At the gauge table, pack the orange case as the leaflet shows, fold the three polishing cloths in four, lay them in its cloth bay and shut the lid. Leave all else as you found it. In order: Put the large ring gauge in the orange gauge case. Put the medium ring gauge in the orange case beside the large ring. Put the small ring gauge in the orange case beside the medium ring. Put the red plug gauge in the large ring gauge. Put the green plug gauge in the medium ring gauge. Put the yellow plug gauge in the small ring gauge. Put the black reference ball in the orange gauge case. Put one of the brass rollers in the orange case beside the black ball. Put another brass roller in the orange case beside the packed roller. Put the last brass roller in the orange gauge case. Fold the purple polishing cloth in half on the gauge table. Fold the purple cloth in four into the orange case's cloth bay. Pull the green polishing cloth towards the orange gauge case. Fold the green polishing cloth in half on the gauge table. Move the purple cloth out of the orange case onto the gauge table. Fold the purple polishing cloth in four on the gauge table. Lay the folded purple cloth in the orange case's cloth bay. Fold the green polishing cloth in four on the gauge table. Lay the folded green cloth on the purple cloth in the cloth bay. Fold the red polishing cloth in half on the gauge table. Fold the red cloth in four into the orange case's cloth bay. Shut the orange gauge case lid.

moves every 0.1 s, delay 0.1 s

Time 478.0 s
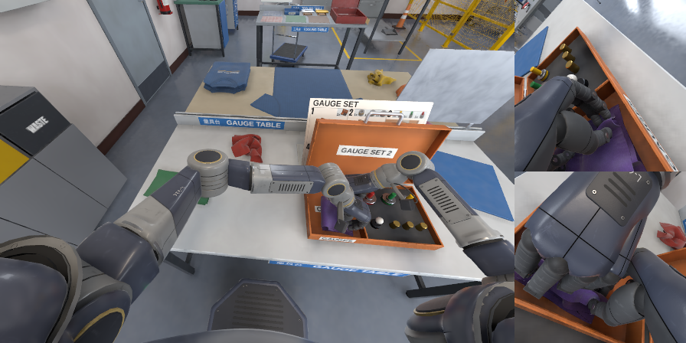C552 R575643329500600500401500516004t515536625i524553626m506556626r490540566l479539560e616593253 L571643308500600500401500516006t515464624i524442625m506444626r490460566l479461560e469583316 E505552

Rt500505500i500493499m500494500 Lt500495500i500504500m500506500
Rt500507499m500494499 Lt500495500i500505500m500506499
Rt500503499m500493499 Lt500493500i499505500m500507499
Rt501509498i498496499m500496498 Lt501491499i499506500m500507499
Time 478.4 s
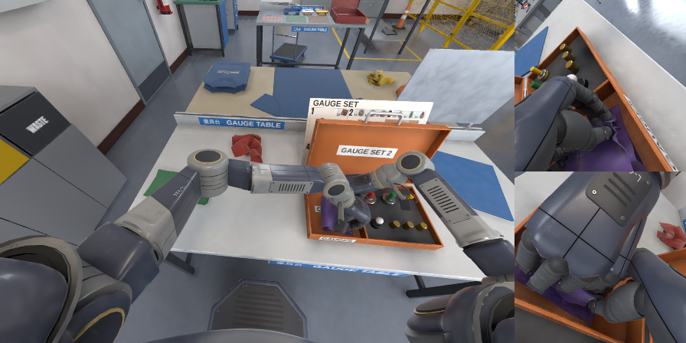C552 R575643329500600500401500516001t515535626i525549625m507553627r490540566l479539560e616593253 L571643308500600500401500516002t514463626i525445626m507447627r490460566l479461560e469583316 E505552

Rt501516495i497493497m499493496r500500498l500500498 Lt501496498i499507499
Rt502523492i496491496m499491494r500500497l501500497 Li499508498m499504498
Rt502523492i496489496m499489494 Lt501486496i498506498m498508496r500500499l500500499
Rr500500497l501501497 Lt502478494i498507497m498510494r500500497l500500497
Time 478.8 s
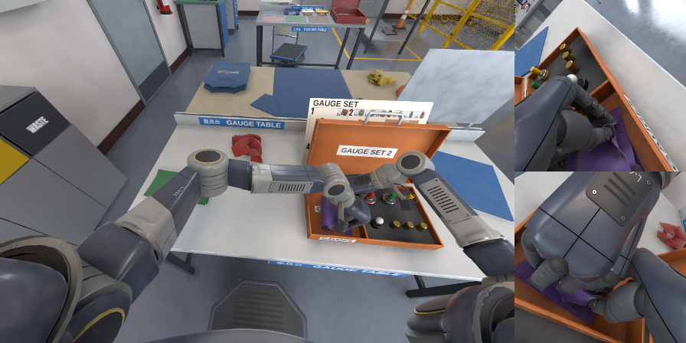C552 R575643329500600500401500516000t515537625i525550626m507553626r490540564l479539558e616593253 L571643308500600500401500516001t515465626i524450626m507449627r490460566l479461560e469583316 E505552

Rr500500497 Lt503473491i497509496m498512493l501500497
Rl500500498 Lt503474491r500500497
Rr500500497l500500498 Lm500513493r500500497l501499497
Rl500500498
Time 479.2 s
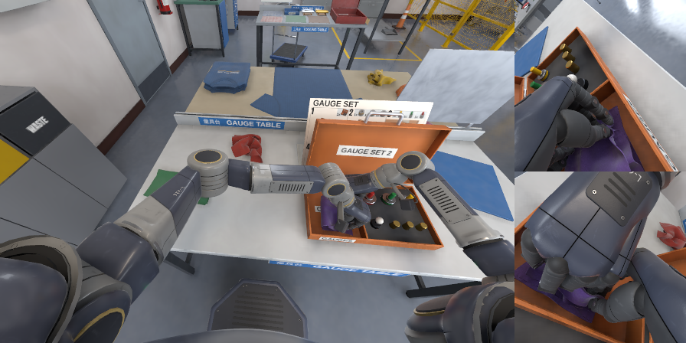C552 R575643329500600500401500516000t515537625i525550626m508553626r490540561l479540555e616593253 L571643308500600500401500516000t512461626i524451625m501449627r490460563l479461557e469583316 E505552

Rr500501497l500501498 Lr500500497
Rr500501497l500501498 Lr500500497l500500498
Rl500501498 Li497508497l500500498
Rr500501498 Lr500499497l500500498
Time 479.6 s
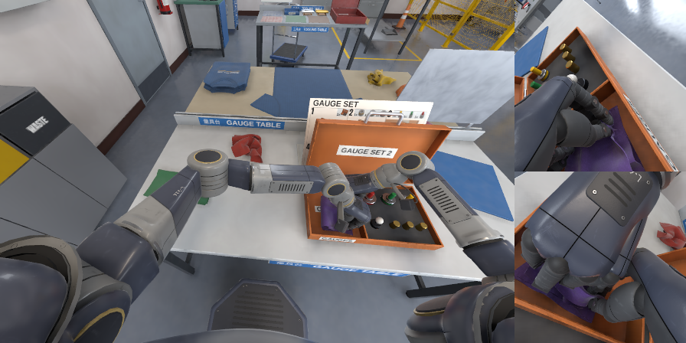C552 R575643329500600500401500516000t515537625i525550626m508553626r490541558l478541552e616593253 L571643308500600500401500516000t513460626i524450625m505449627r490460559l479460554e469583316 E505552

Rl500501499 Ll500499498
Rr499501499
Rr499502499 Lr500499499
Ll500499499
Lr499499499
Lr499499499
hold
Lr500499499
L499500499
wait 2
R497496500 L497498499
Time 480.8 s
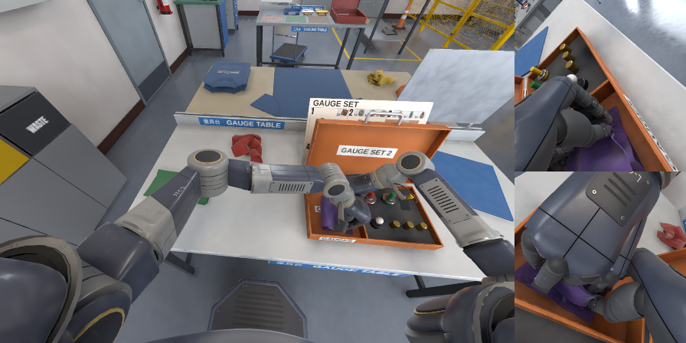C552 R575643329500600500401500516000t515537625i525550626m508553626r490543556l478542551e616593253 L571643308500600500401500516000t513461626i524450626m505449627r490457556l478458551e469583316 E505552

R496493500 L496494500
R494491500 L494491500
R493489501 L492489500
R492489501 L491489501
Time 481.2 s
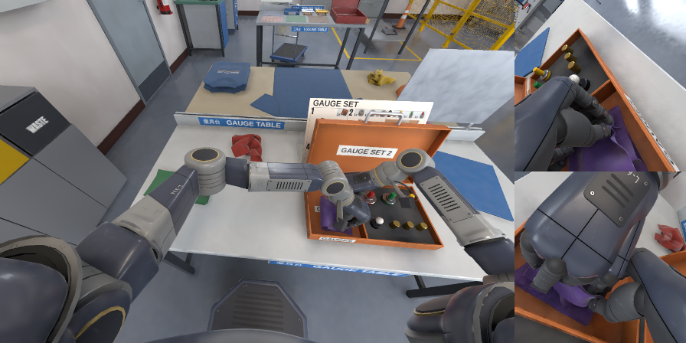C552 R573640329500600500401500516000t515537625i525550626m508553626r490543556l478542551e616592254 L569641308500600500401500516000t513460626i524450626m505448627r490457556l478458551e467582316 E505552

R491489501 L491489501
R491489501 L491489501
R491490501 L491490501e493493504
R490490501 L490490500
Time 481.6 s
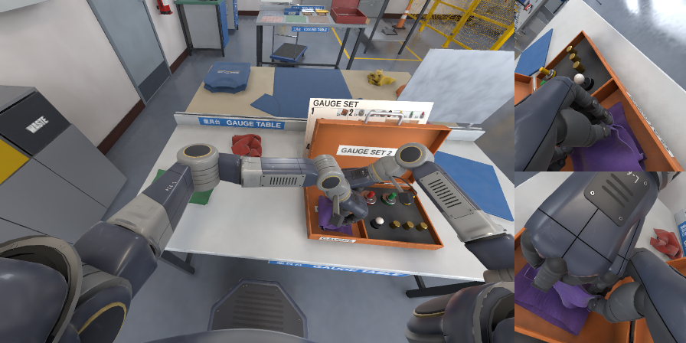C552 R569636330500600500401500516000t515537625i525550626m508553626r490543556l478542551e616591256 L566636309500600500401500516000t513460626i524450626m505448627r490457556l478458551e463581318 E505552

R490490501e502494506 L489490500
R489490500 L489490501
R489491500 L489491501
R489491501 L488492501
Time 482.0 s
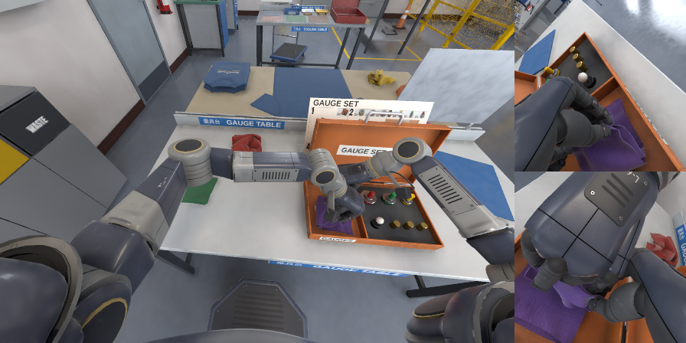C552 R565631331500600500401500516000t515537625i525550626m508553626r490543556l478542551e617588258 L561631310500600500401500516000t513460626i524450626m505448627r490457556l478458551e458578320 E505552

R488493501 L488493500
R488494501 L488494501
R488496501 L488496501
R487497501 L488497501
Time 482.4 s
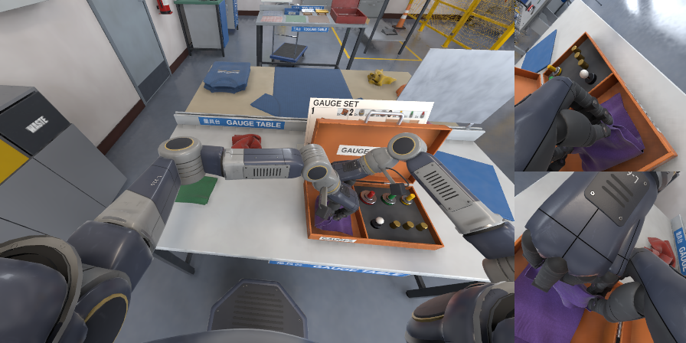C552 R561629331500600500401500516000t515537625i525550626m508553626r490543556l478542551e616588260 L557629310500600500401500516000t513460626i524450626m505448627r490457556l478458551e454578321 E505552

R487498501 L487498501e489496502
R487498501 L486499501e488498501
R486499501 L487499500e488501500
R487499501 L488499500
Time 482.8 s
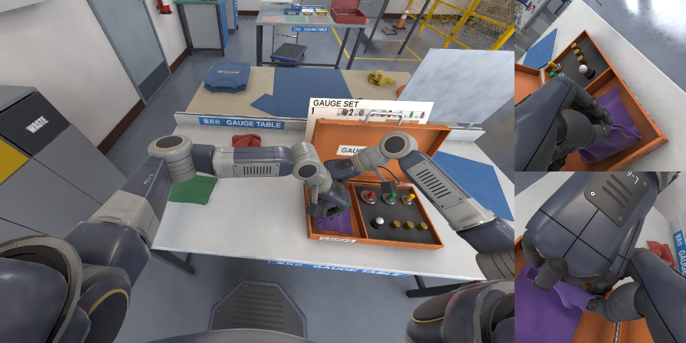C552 R554628332500600500401500516000t515537625i525550626m508553626r490543556l478542551e615588264 L551628311500600500401500516000t513460626i524450626m505448627r490457556l478458551e448577321 E505552

R489499501 L489499501
R492499501 L491500500
R494499500 L493500500
hold
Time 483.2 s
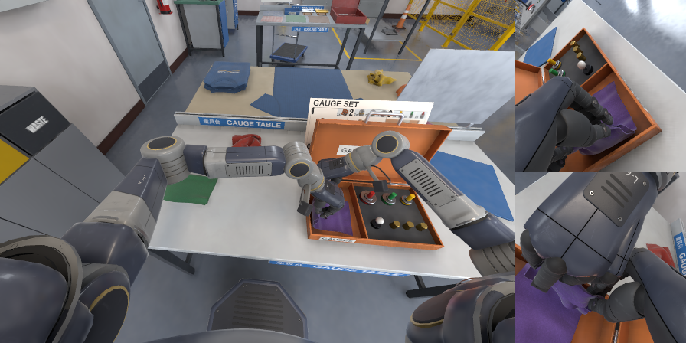C552 R551628333500600500401500516000t515537625i525550626m508553626r490543556l478542551e614588266 L548628312500600500401500516000t513460626i524450626m505448627r490457556l478458551e445578321 E505552

hold
hold
hold
R502500499500500499500e502495501 L502500498500500499500
R505501498499500497500 L505501498500500497500
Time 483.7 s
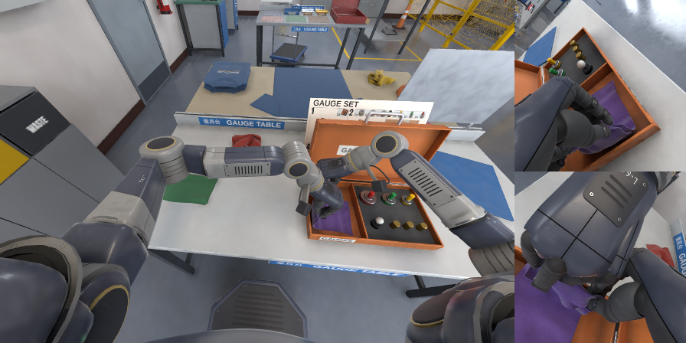C552 R551628333500600500401500516000t515537625i525550626m508553626r490543556l478542551e615587266 L548629312500600500401500516000t513460626i524450626m505448627r490457556l478458551e445578321 E505552

R508503497499500496500 L508502497500500496500
R510504497499500495500 L510503497500500495500
R511504497499500494500 L511503497500500494500
R511504497499500494500 L511504497499500494500
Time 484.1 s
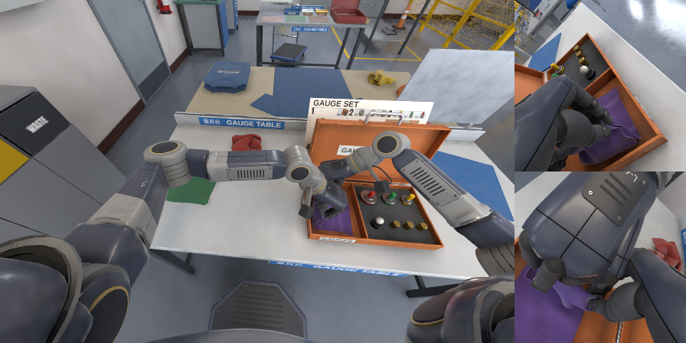C552 R555630332506600499401507516000t515537625i525550626m508553626r490543556l478542551e615586266 L552630311506600499402506516000t513460626i524450626m505448627r490457556l478458551e445580320 E505552

R511505497499500494500 L510505497499500494500
R510506497499500494500 L509505497499500494500
R510506497499500493500 L509506497499500494500e501509496
R510506497500501493500 L510507497499500493500e501510496
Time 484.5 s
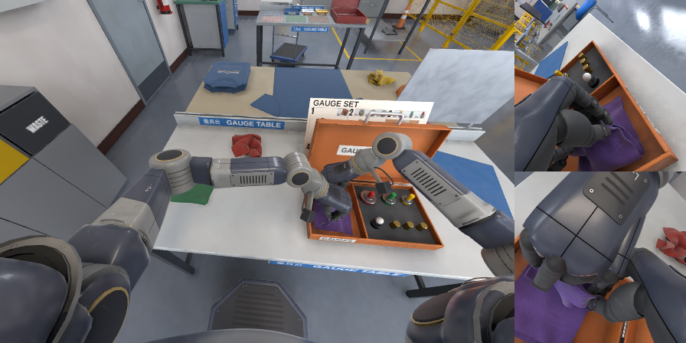C552 R561633331515599497402516516000t515537625i525550626m508553626r490543556l478542551e616584265 L557632310515599498402515516000t513460626i524450626m505448627r490457556l478458551e446585318 E505552

R509507497500501493500 L509507497499500493500
R508508497499500493500 L508508497499500493500
R508508498498500493500 L508508497499501492500
R507508498499500493500 L507508497499501492500
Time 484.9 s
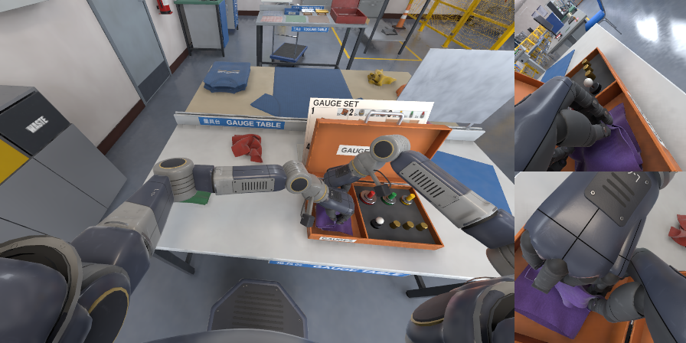C552 R566636330527596495405528516000t515537625i525550626m508553626r490543556l478542551e617582266 L563636309527596496405528516000t513460626i524450626m505448627r490457556l478458551e447593315 E505552

R506507498499500493500 L506507498499500493500
R504505498499500494500e500493506 L504506499499499494500
R502504498499500495500 L502505498499499496500
R501503499500500497500 L501503499500500497500
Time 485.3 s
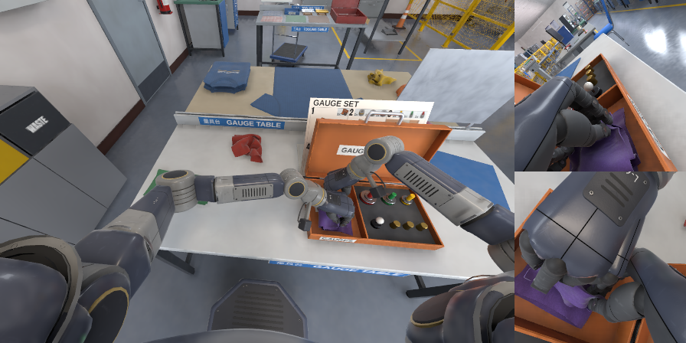C552 R569639329535594494408535516000t515537625i525550626m508553626r490543556l478542551e617580267 L565639308535593494408536515000t514460626i524450626m505448627r490457556l478458551e446597312 E505552

R500502499500500498500 L500501499
R500500499
hold
hold
hold
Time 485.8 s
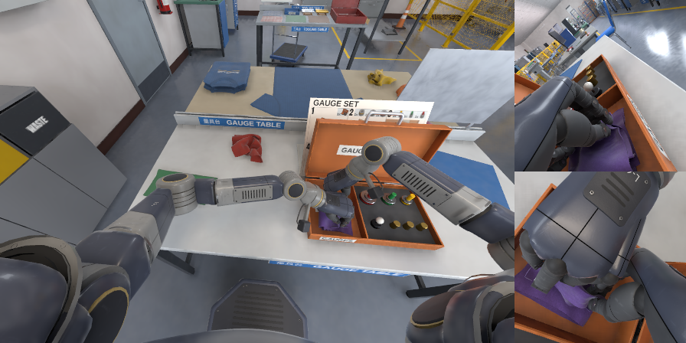C552 R569640329537593493409538516000t515537625i525550626m508553626r490543556l478542551e617579268 L566640308537593494408537515000t514460626i524450626m505448627r490457556l478458551e446599311 E505552

hold
R498499498 L499499498
L498499497
R498499498
R497499498 L498499498
R497499498 L498500498
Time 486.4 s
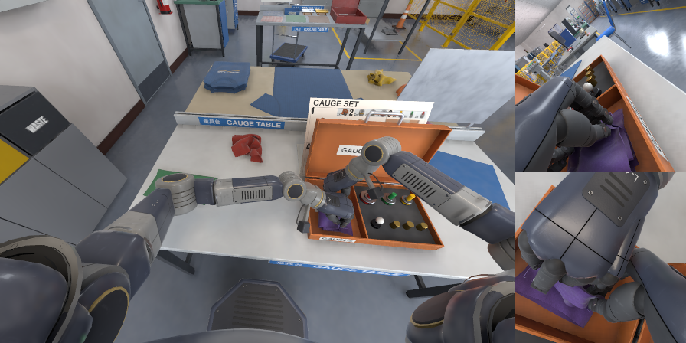C552 R569640329537593493409538516000t515537625i525550626m508553626r490543556l478542551e617579268 L565639308537593494408537516000t514460626i524450626m505448627r490457556l478458551e446599311 E505552

R498499498 L498500498499500499500
L498499498
R499499499500500501500 L498499499500500500500
hold
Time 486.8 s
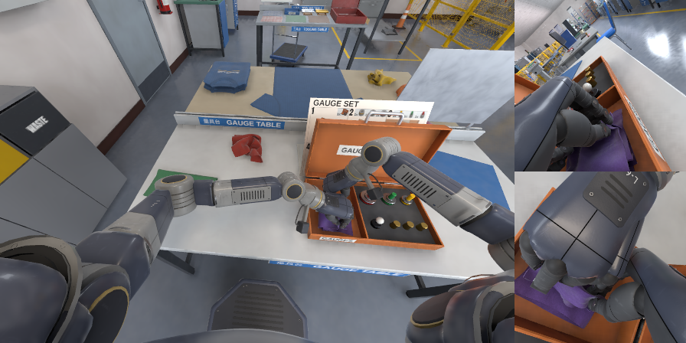C552 R568639329537593493409538516000t515537625i525550626m508553626r490543556l478542551e617579268 L565640307537592493409538515000t514460626i524450626m505448627r490457556l478458551e445600310 E505552

hold
R499500499 Lt503478492
Rt502515494i497496498m498495496r500499502l500499501 Lt503486495i499503498m501506495r500501502l500501501
Rt501501498i500508500m499506498r500497506l501499503 Lt502501498i500491500m502494497r500502506l501502505
R499499499t500491499i500515501m499513499r500497509l501497506 Lt501512499i500485501m501485498r500503507l501502508
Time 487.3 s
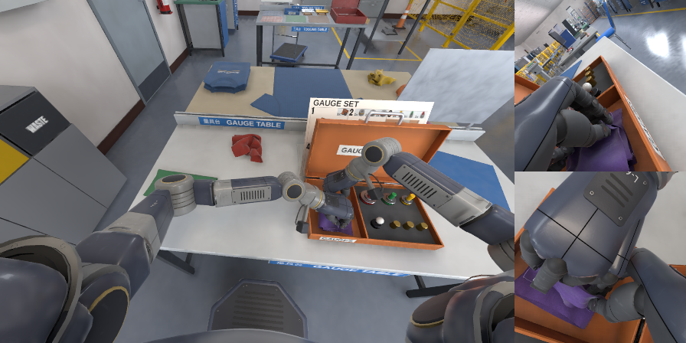C552 R568640329536593493408537516001t514537625i525552626m507555626r490542558l478541552e617580268 L565640307537593493409538515000t514460625i524447626m506446627r490458558l478459552e445600311 E505552

Rt501488500i500517500m499514500l501498507 Lt501515499i500487499m500486498r500501507
Rt500488500i499513499 Lt500514500i500488499m500488500
Rt500495500i499505499m499504500r500500502 Lt500506500i500495499m500496500r500499503l500500502
Rl500500501 Lr500500502
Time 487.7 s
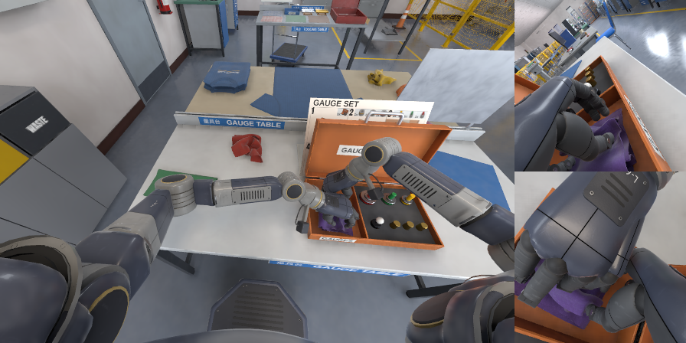C552 R568640329536593493408537516026t515526624i524567625m506568626r490540565l479539559e617580268 L565640307537593493409538515026t515474624i524433625m506432625r490460564l479461559e445600311 E505552

Rl500500501
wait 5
R499499499
R498496499 L499496499501500501500
R498493499501499500500 L498492498501500502500
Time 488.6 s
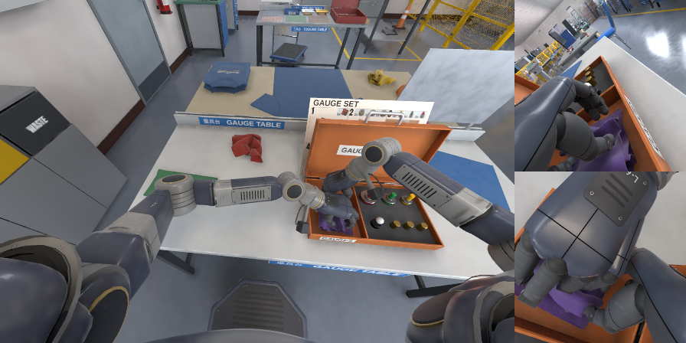C552 R568639328536593493408537516027t515526624i524567625m506568625r490540566l478539560e617580268 L565639307537593494409537515027t515474624i524432625m506432625r490460566l479461560e445600310 E505552

R497490499501499503500 L497489498501500503500
R497487499501500505500 L496488499501500505500
R497486500502501506500 L496487499501501506500e505480511
R496487501502500507500 L496486499501500507500
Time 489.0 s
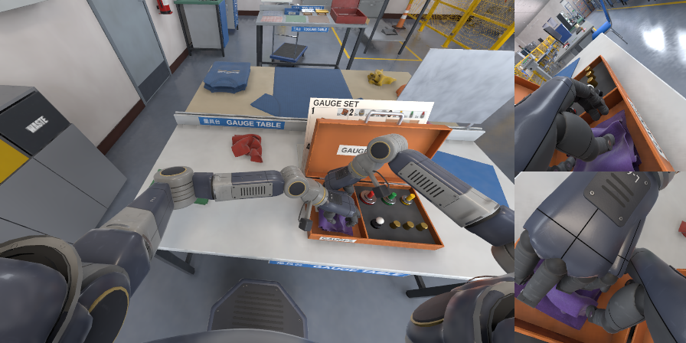C552 R567634329530595495406531516027t515526624i524567625m506568625r490540566l478539560e618580265 L563634307530595495406530516027t515474624i524432625m506432625r490460566l479461560e446593315 E505552

R496487501501500506500 L496486499501500507500
R496487500500500506500 L495487499501500506500
R495486500501500506500 L495486500501500505500
R495487501501500505500 L495486500501500505500
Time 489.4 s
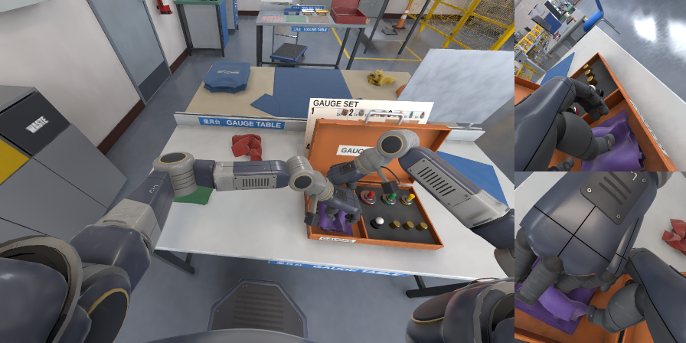C552 R565630329522598497404522516027t515526624i524567625m506568625r490540566l478539560e618580264 L562629307522598496404522516027t515474624i524432625m506432625r490460566l479461560e448587318 E505552

R495487501501500504500e501497501 L495487499501500505500
R495487501501500504500e501496501 L495487499501500505500
R495487501501500504500 L495487499501500504500
R495487500500500504500 L495487499501500504500
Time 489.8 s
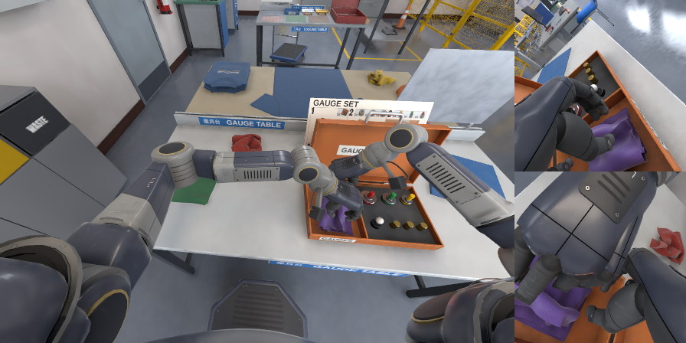C552 R563624330515599498402515516027t515526624i524567625m506568625r490540566l478539560e618580264 L560624308514599498402514517027t515474624i524432625m506432625r490460566l479461560e450581320 E505552

R495488500500500504500 L495489499500500503500
R496490501501500503500 L495490500500500502500
R496493500501500502500 L496492500501500502500
R497495500 L497494500
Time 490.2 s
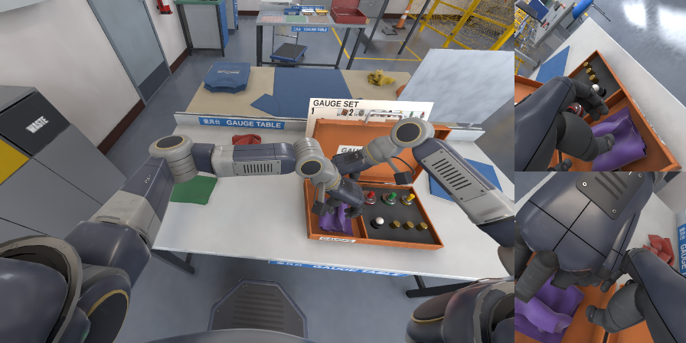C552 R561619331510600499402510517027t515526624i524567625m506568625r490540566l478539560e618580264 L558619308510599499402510517027t515474624i524432625m506432625r490460566l479461560e450577321 E505552

R498497499 L498497499500500501500
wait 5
R499500499
hold
hold
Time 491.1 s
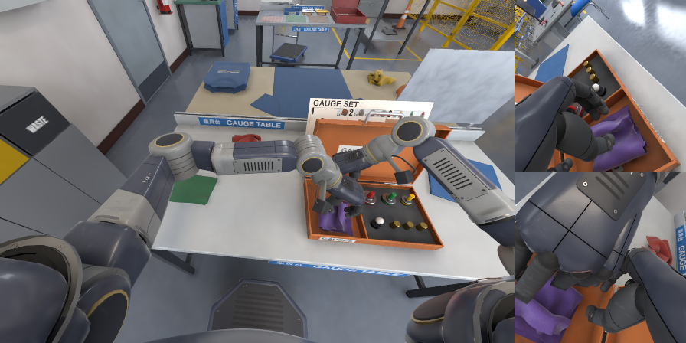C552 R561619331509600499402509516027t515526624i524567625m506568625r490540566l478539560e618579264 L557618308508600499402509517027t515474624i524432625m506432625r490460566l479461560e450575321 E505552

hold
R489497502500500502500t500502500m500499500 L489498502500500501500t500498500i500499500
R478495505500500503500t501507498i499497499m500497499r500500499l501500499 L478496506501500503500t501492499i500502500m500503500r500500499l500500499e484495502
R468495508500500504500t500502500i500499500m500499500r501500500l501500500e493500518 L468495509501500504500t500498500i500499500m500501500r500500501l501500500e476492502
R461494510501501505500t501507498i499496499m500497499r500500499l500500499e490500522 L461495511500500504500t501493498i500503499m500503499r500500499l500500499e470494500
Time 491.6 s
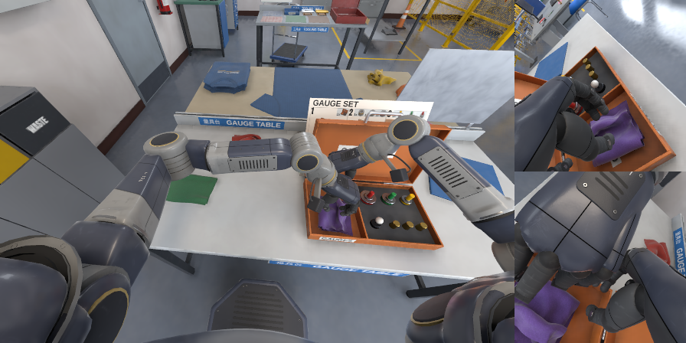C552 R556618332507600499402507516024t515528624i524567625m506567625r490540566l479539559e617580267 L552618310506600499402506517025t515472624i524432625m506433625r490460566l478461559e447574322 E505552

R458495510501501504500t501511497i499495499m500495498r500500497l500500497e487501524 L458496511500501504500t500502500i500502500m500501500r500500501l500500501e467497498
R457496510501500503500t500499500i500501500m501500500r500500501l500500501e485501526 L457497511501501503500t500497499i500502500m500502500r500500499l500501500e466499495
R457498510500500502500t500502500i500499500m500498500r500501500l500501500e483499527 L457499510501500502500t500492498i499503500m500504499r500500498l500500498e463502492
R457500509t499492503i501503502m500503502r500500502l500500502e481498528 L457501509500500501500t501485496i499506499m500506498r500500497l501500497e462505489
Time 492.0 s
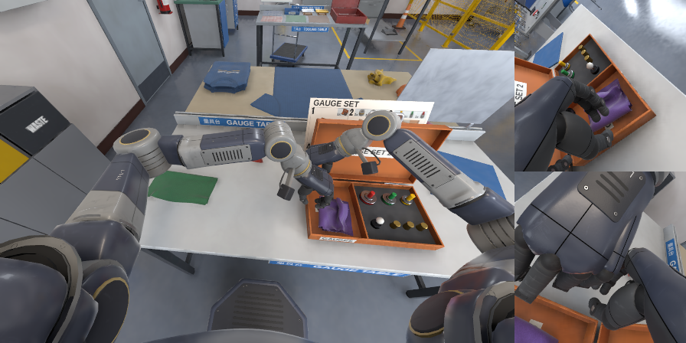C552 R539616337501600500401501517011t516537622i523563624m506563623r490540564l479539557e612580277 L535616315501600500402501517019t516469623i524434625m506435625r490460566l478461560e432573321 E505552

R457502509i501501501r500500501e479498528 L457502510t499505502i500500501m500499501r500500501l500500501e463506486
R457503509e477498527 L457503510t499510503l500500502e464507483
R457504509e475499526 L457504509t499512503l500500502e465507481
R457505509t500499500e473499525 L457506509e467507479
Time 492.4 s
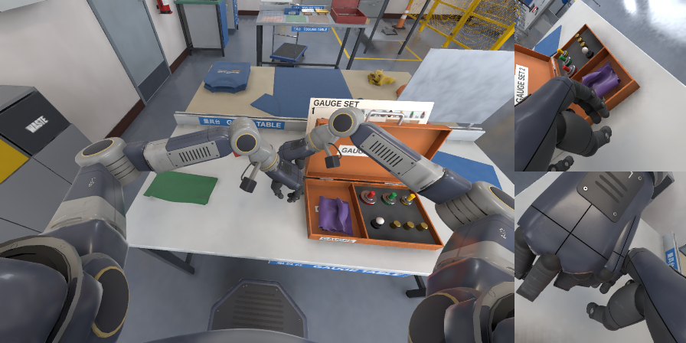C552 R520617341500600499401500517021t515530625i524565626m506565625r490540566l478539559e603579290 L516617320501600500402501517015t515467624i523436625m506437625r490460565l479461559e415575314 E505552

R457506509501501501500e471499524 L457507509m500499500e469508477
R457507509e469500522 L457507509500501501500e472507476
R458508509e467500520 L458508509e475507476
R459509509e466500519 L458509509e477507475
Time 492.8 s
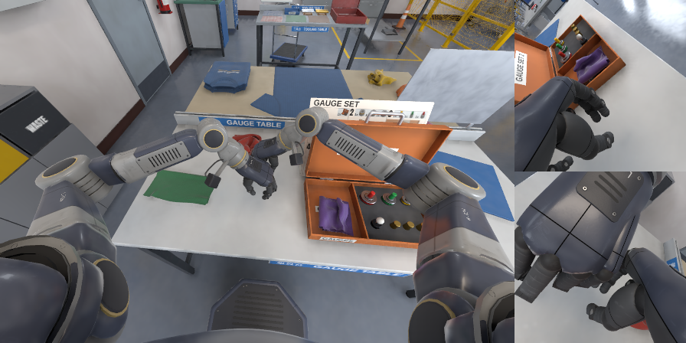C552 R501620346500600499402500518022t515529625i524565625m506566625r490540566l478539559e590578300 L497620324501600500402500518021t515471624i523435626m506435625r490460566l479461560e400579304 E505552

R459510508 L458510509e479507475
R459510507 L459511508e482506476
R460510507 L460511508e485504478
R460511507 L460511508e487504479
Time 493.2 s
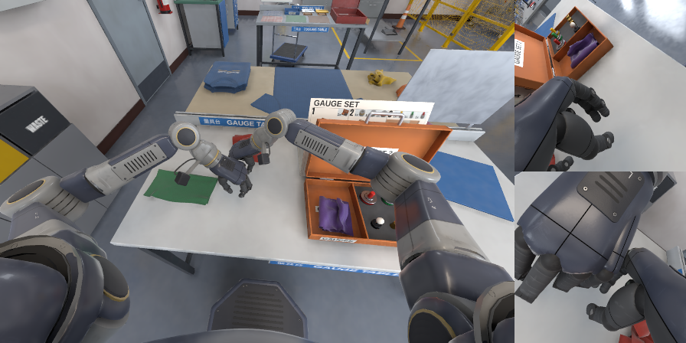C552 R482625350500600499402500518022t515529625i524565625m506566625r490540566l478539559e574578308 L478625328501600500402500518021t515471624i523435626m506435625r490460566l479461560e391582292 E505552

R459513507 L459513508e489504480
R458515506 L458515508e490505480
R459517506 L459518508e493505483
R462520506 L462520507e496506486
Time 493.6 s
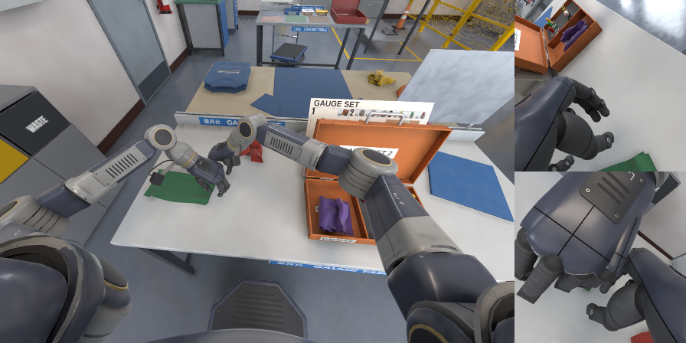C552 R464631353500600499402500518022t515529625i524565625m506566625r490540566l478539559e556578311 L460631332501600500402500518021t515471624i523435626m506435625r490460566l479461560e385584282 E505552

R471521504 L471521505e499507491
R481521502 L481521503e500507494
R491518501 L490518501e502506498
R497514500 L496514500
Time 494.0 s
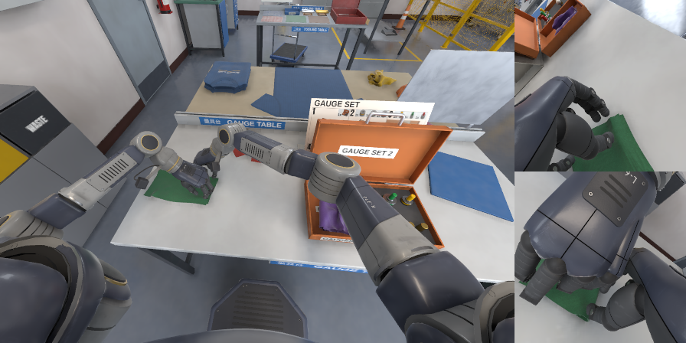C552 R450640356500600499402500518022t515529625i524565625m506566625r490540566l478539559e540581310 L446640335501600500402501518021t515471624i523435626m506435625r490460566l479461560e384587276 E505552

R500508499 L500508500
hold
L501499499
hold
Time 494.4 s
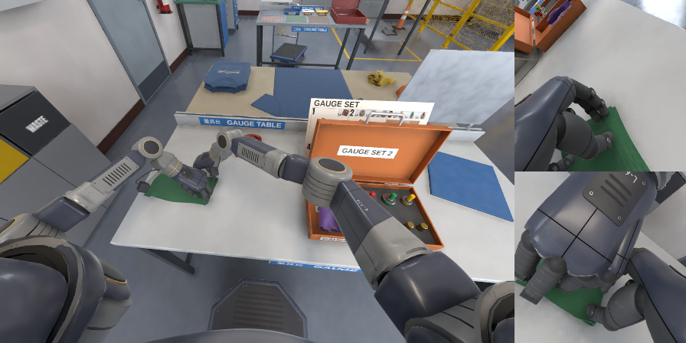C552 R449645356499600500402499518022t515529625i524565625m506566625r490540566l478539559e537583309 L445645335500600500402500518021t515471624i523435626m506435625r490460566l479461560e385589276 E505552

R501499499
hold
L502499499
hold
L502499499
hold
